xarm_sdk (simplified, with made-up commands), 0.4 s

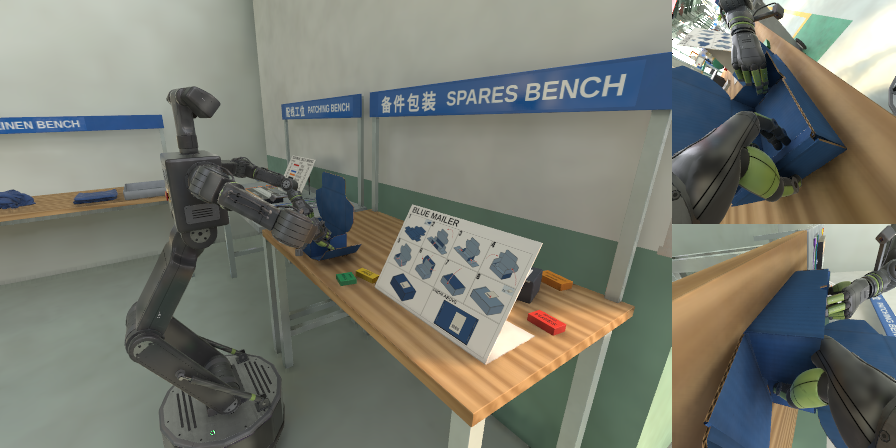R 490 -152 29, 73 2 -68, 0 100 3, 0, tips 15 41 124, 23 53 125, 7 52 125, -10 43 56, -22 42 50. L 481 81 48, 20 -1 -98, 5 100 0, 43, tips 16 -17 125, 23 -75 125, 6 -76 125, -10 -41 63, -21 -40 57. Base. Camera -119 -1263 543, 47 83 -31, 86 -50 -3
right.set_servo_cartesian([489.7, -151.9, 29.5, 177.4, 46.7, 178.0])
right.set_gripper_position(0)
right.move_thumb(15.3, 40.8, 124.5)
right.move_index(22.9, 53.1, 124.7)
right.move_middle(6.7, 52.3, 124.6)
right.move_ring(-10.1, 42.9, 55.7)
right.move_little(-22.0, 41.9, 50.4)
left.set_servo_cartesian([480.7, 81.5, 47.6, -179.7, 11.5, 177.1])
left.set_gripper_position(384)
left.move_thumb(15.5, -17.1, 124.5)
left.move_index(23.3, -74.9, 125.2)
left.move_middle(6.4, -76.2, 124.5)
left.move_ring(-9.6, -40.9, 62.9)
left.move_little(-21.3, -39.9, 56.8)
base.move(0.0, 0.0, 0.0)

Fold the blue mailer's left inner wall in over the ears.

right.set_servo_cartesian([490.3, -153.7, 25.6, 177.6, 47.6, 178.1])
right.set_gripper_position(4)
right.move_thumb(18.6, 73.0, 108.4)
right.move_index(21.5, 42.9, 120.6)
right.move_middle(3.7, 31.4, 109.7)
right.move_ring(-10.4, 42.3, 55.9)
right.move_little(-21.3, 41.1, 51.1)
left.set_servo_cartesian([485.0, 85.5, 35.9, -190.7, 17.4, 173.8])
left.set_gripper_position(276)
left.move_thumb(15.6, -24.5, 123.5)
left.move_index(23.3, -68.6, 125.3)
left.move_middle(6.4, -70.6, 124.5)
left.move_ring(-9.7, -41.1, 62.7)
left.move_little(-21.0, -39.5, 57.1)
base.move(0.1, 0.0, 0.0)
